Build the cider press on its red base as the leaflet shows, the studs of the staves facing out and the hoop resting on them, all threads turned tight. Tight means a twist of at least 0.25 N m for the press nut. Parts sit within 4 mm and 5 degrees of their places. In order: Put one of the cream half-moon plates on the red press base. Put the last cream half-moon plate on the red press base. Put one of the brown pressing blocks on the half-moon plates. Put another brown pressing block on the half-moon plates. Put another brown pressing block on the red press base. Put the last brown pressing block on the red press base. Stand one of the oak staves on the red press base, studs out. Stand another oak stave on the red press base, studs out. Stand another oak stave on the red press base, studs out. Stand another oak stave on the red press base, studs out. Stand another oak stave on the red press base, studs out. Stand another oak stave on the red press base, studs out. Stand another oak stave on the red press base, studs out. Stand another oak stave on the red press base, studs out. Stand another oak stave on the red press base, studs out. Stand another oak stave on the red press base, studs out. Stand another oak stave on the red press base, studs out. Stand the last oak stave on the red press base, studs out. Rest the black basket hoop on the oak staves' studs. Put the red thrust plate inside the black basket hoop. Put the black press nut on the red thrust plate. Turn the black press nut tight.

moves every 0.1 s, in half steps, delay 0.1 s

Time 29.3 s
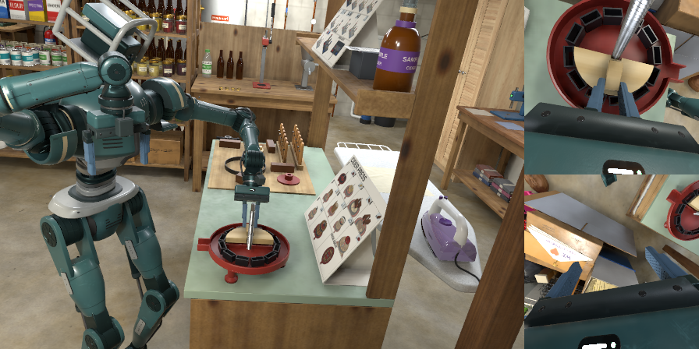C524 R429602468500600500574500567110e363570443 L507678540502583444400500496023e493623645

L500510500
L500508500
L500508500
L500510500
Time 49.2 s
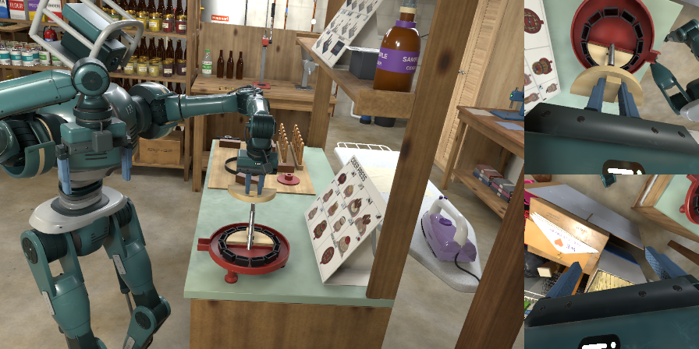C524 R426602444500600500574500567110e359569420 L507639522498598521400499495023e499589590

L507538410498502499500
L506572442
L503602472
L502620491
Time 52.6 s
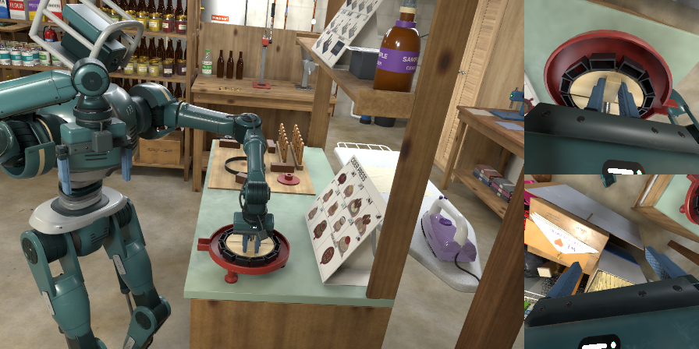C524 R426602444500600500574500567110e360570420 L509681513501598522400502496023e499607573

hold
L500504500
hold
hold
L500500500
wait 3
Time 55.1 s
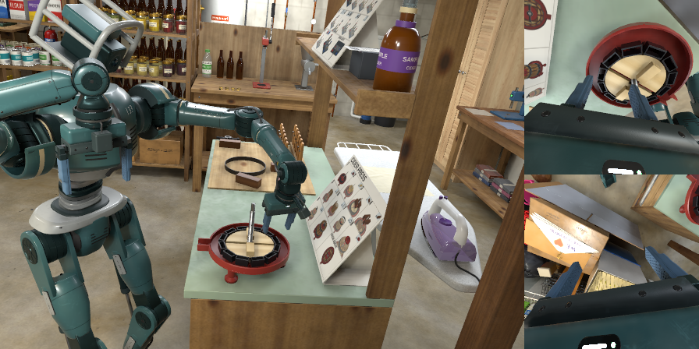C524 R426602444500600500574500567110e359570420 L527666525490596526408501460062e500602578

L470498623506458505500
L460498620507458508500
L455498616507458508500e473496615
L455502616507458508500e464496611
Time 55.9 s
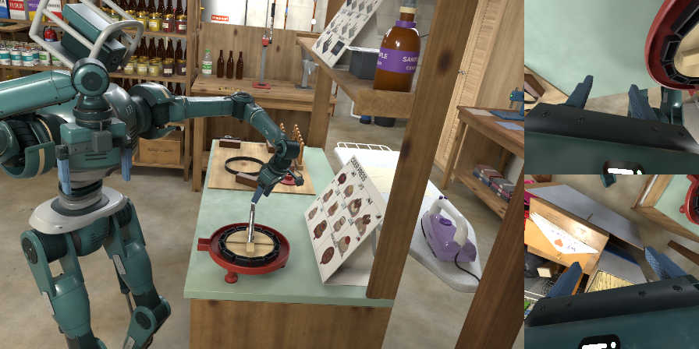C524 R426602445500600500574500567110e359570420 L513669574468592520447500415062e490602625

L494568518502492501500
L498550506
L500524500
L500506500
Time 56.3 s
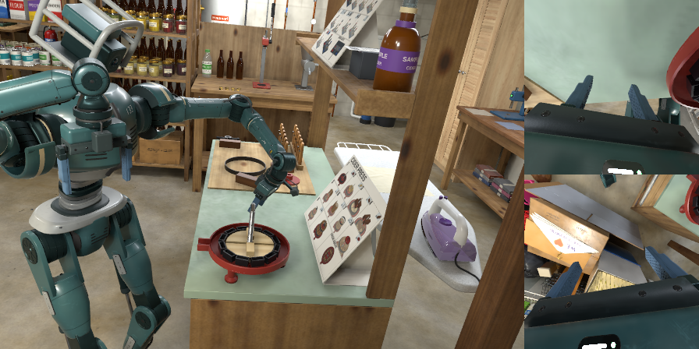C524 R426602444500600500574500567110e359569420 L511682580465592519453500412062e488606627

hold
hold
B500501500
B498503500
B495507500
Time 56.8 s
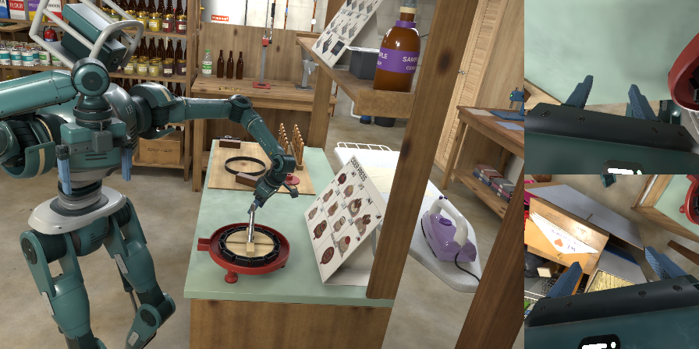C524 R426602445500600500574500567110e360569420 L511683580465592519453500412062e489607627

B491513500
B488518500
B485521500
B483525500
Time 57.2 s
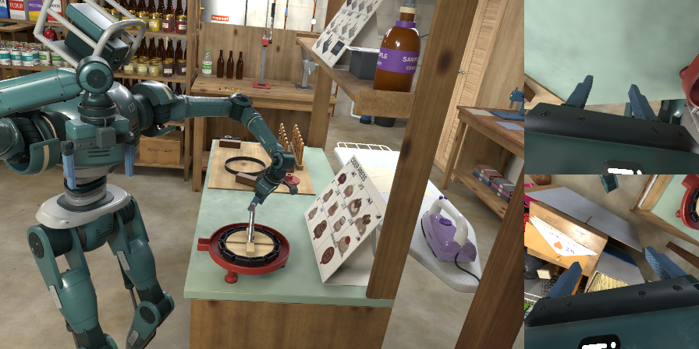C524 R426602452500600500574500567110e359569426 L511683587465592519453500412062e488607633

B481528500
B479532500
B477534500
L500500500 B476536500
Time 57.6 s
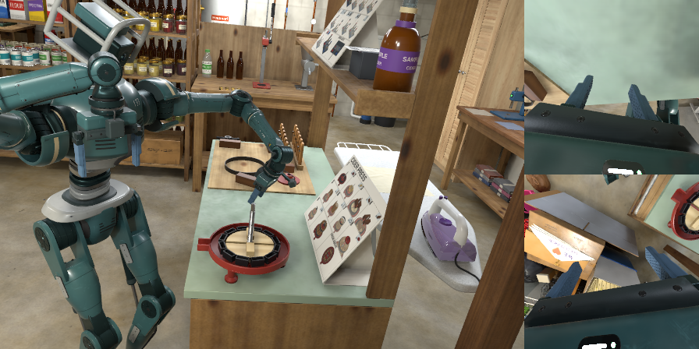C524 R426602467500600500574500567110e359570440 L511683602465592519453500412062e488607647

B475537500
B474538500
B474538500
B474538500
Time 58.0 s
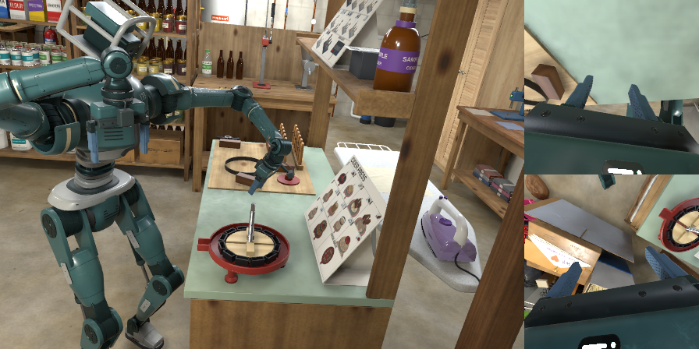C524 R425602486500600500574500567110e359569459 L510683622465592519453500412062e488607666

B475537499
B476536499
B477534500
B479531500
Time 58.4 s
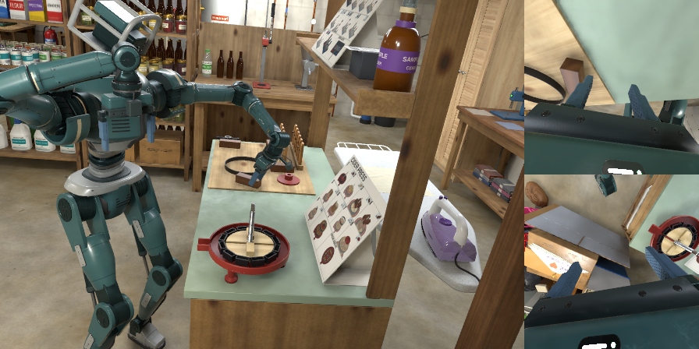C524 R425602505500600500574500567110e358569478 L510683640465592519453500412062e487607685

B481528500
B483525500
B486521500
B489516500
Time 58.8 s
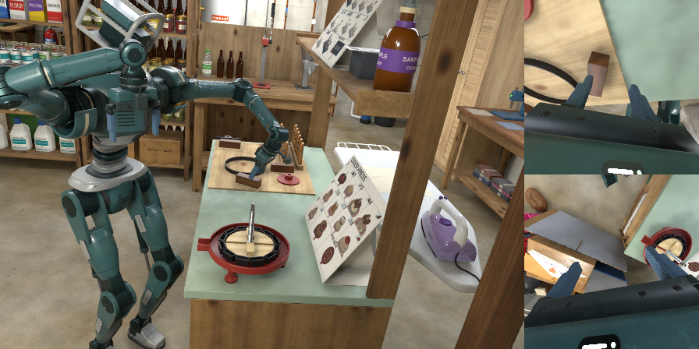C524 R424602519500600500574500567110e358569493 L509683655465592519453500412062e487607700

B492512500
B494508500
hold
hold
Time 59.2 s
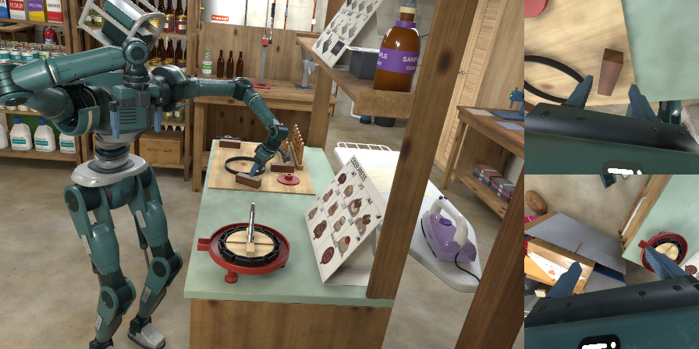C524 R424602525500600500574501567110e358569500 L509683660465592519453500412062e487607707

hold
hold
hold
hold
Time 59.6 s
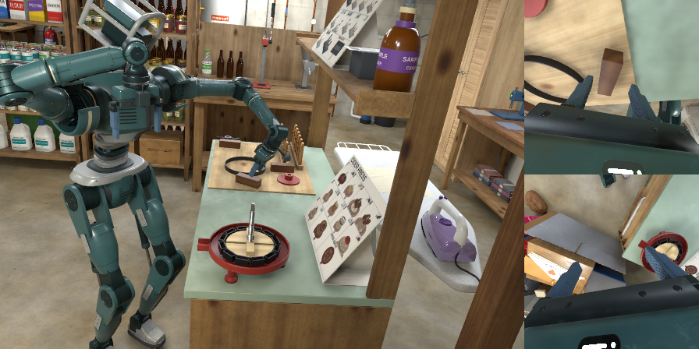C524 R424602525500600500574500567110e357569500 L509683660465592519453500412062e487607707

hold
hold
L505522504
L510542507
L508550506500498503500
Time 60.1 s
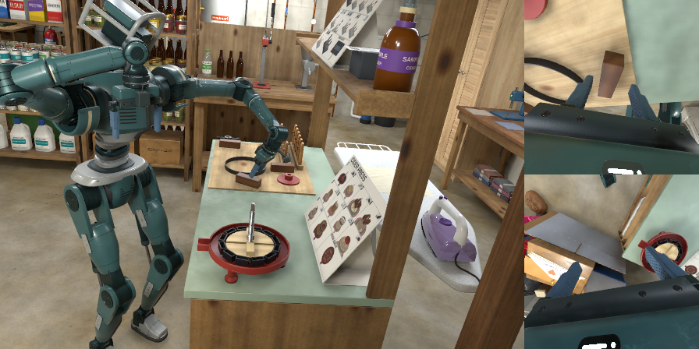C524 R424602525500600500574500567110e357569500 L510686660465592519453500412062e487607707

L504544501500498500460
L501526498500500500460
L500508500500500500460
L500500500500500500460
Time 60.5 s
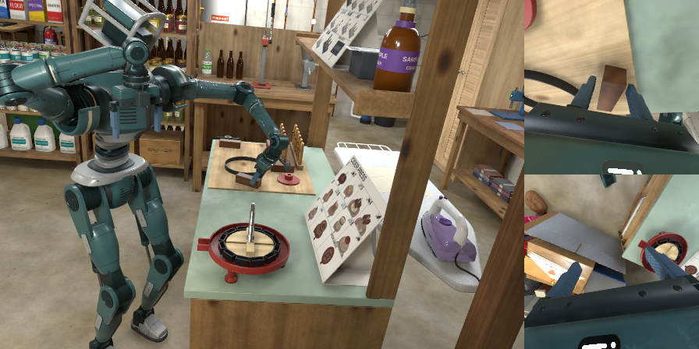C524 R424602525500600500574500567110e357569500 L511694661464591519453500411048e488610704

L500500500500500500460
L500500500500500500464
L500496500
L500472500
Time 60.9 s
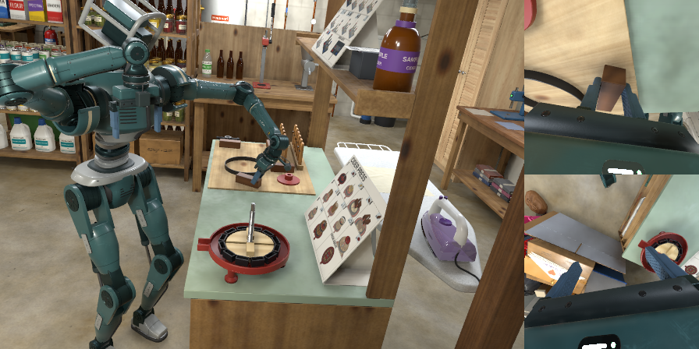C524 R424602525500600500574500567110e357569500 L511694661464591519454500411035e488610704

L501442496
L502412481500492500500
L503396462500482500500
L507408430500468500500
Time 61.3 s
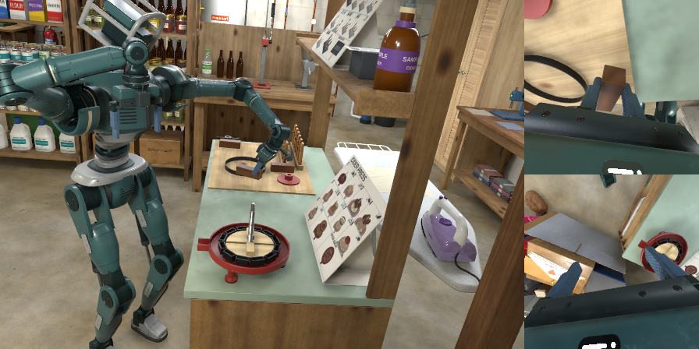C524 R424602525500600500574500567110e357569500 L511680658464592517457500410035e487607706

L509434402500456503500e527480450
L511464378500446503500
L514486368500440500500
L517498365500438500500
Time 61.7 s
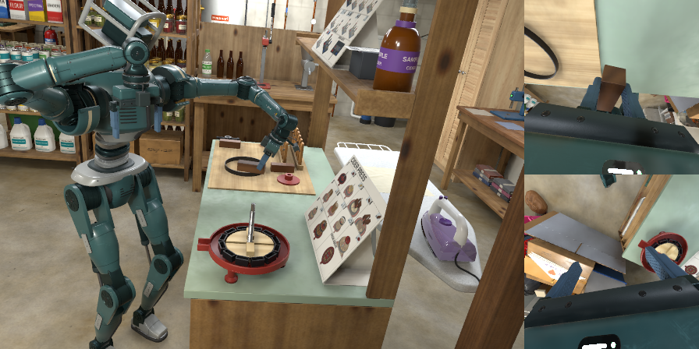C524 R424602525500600500574500567110e357569500 L513667637460591504490500400035e492603698

L518500363500438500500
L518502363500438500500
L518502363500438500500
L519502364498436499500
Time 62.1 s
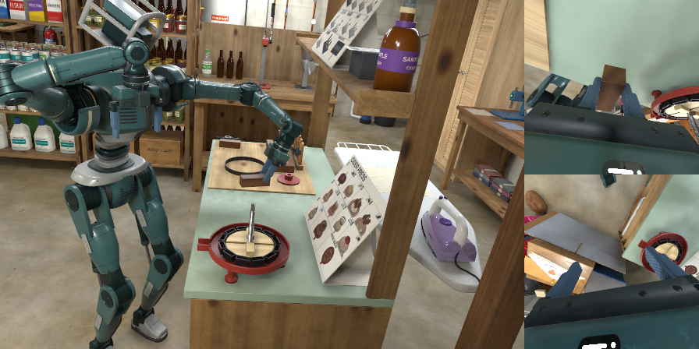C524 R424602525500600500574500567110e357569500 L517667608462591487535501406035e497605680

L519502364498436499500
L521502366498438499500
L522500364500438500500
L524500365500438500500
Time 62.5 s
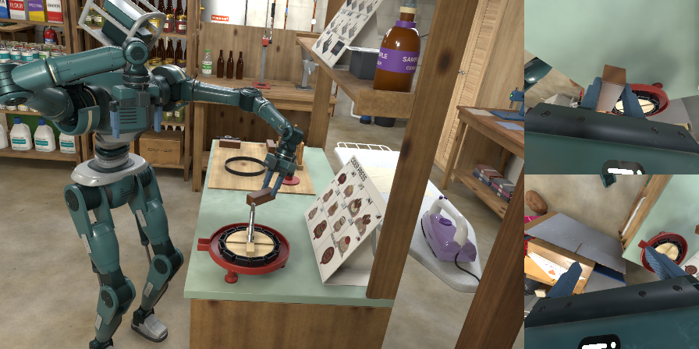C524 R424602525500600500574500567110e357569500 L521667579472592471573501432035e498606662

L521502366498436499500
L516504369498436499500
L507502375498438499500
L485502391500444497500
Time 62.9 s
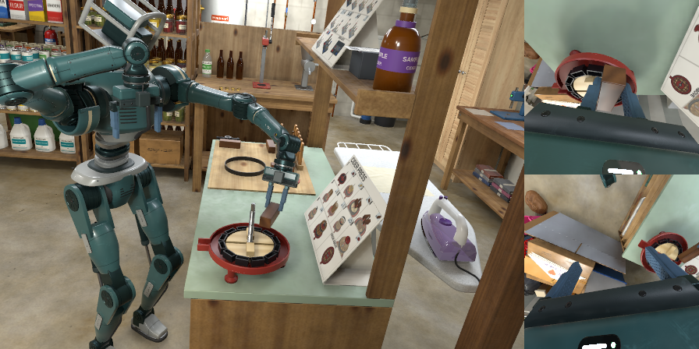C524 R424602525500600500574501567110e357569500 L524667551488591461596501472035e493607639

L466504412500450497500
L470514443498466499500
L483524472500484500500
L496520492500494500500
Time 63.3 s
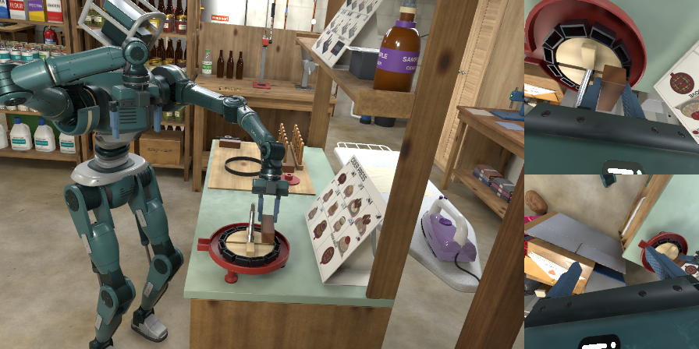C524 R424602525500600500574500567110e357569500 L519669535501591459600500502035e486607624

hold
hold
hold
L487510500
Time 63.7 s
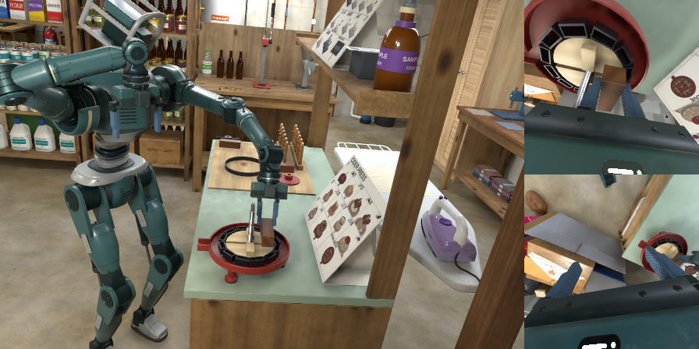C524 R424602525500600500574500567110e357569500 L519671534502591460600500504035e485608623

L476522499500502500500
L478526499
L487524500
L493518500
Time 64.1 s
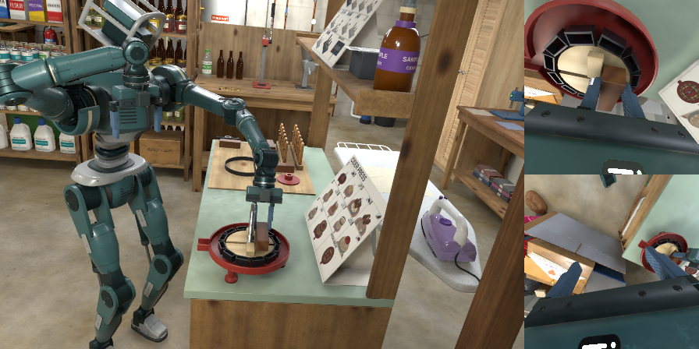C524 R424602525500600500574500567110e357569500 L515675534501591460600500503035e485609624

L497512500
L500506500
hold
hold
L500504500500500500510
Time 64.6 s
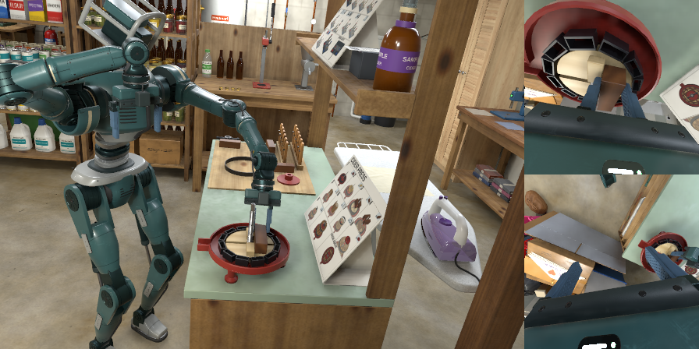C524 R424602525500600500574500567110e357569500 L514677534502591460600500503035e485610624

L500504500500500500509
hold
hold
L500496500
L500476500
